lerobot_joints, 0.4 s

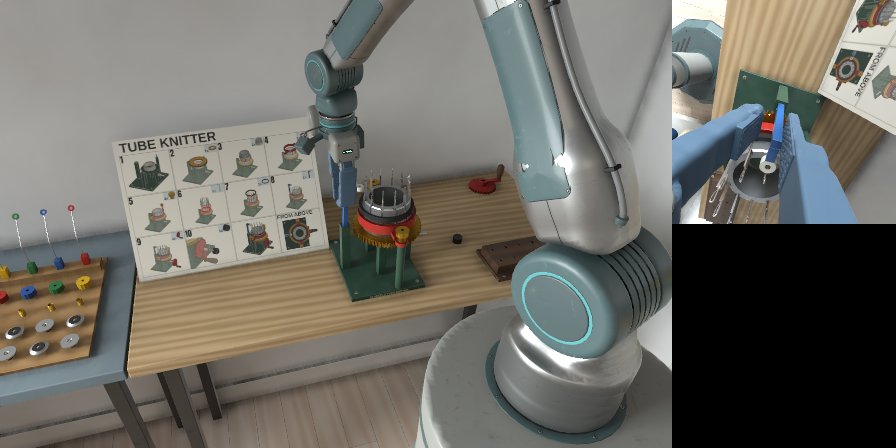R joints -36 26 110 -3 44 111, 440 288 196, 1 -4 -100, 95 30 0, 22. Torso joints 187. Base. Camera -370 258 727, 80 4 -60, 4 -100 -3
{"j1.pos": -36.1, "j2.pos": 26.2, "j3.pos": 110.2, "j4.pos": -2.9, "j5.pos": 44.3, "j6.pos": 110.8, "grip.pos": 24, "t1.pos": 187.3, "forward.pos": 0.0, "left.pos": 0.0, "turn_left.pos": 0.0}

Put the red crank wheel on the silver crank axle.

{"j1.pos": -35.1, "j2.pos": 22.9, "j3.pos": 107.8, "j4.pos": -2.7, "j5.pos": 50.0, "j6.pos": 108.0, "grip.pos": 24, "t1.pos": 187.4, "forward.pos": 0.0, "left.pos": 0.0, "turn_left.pos": 0.0}
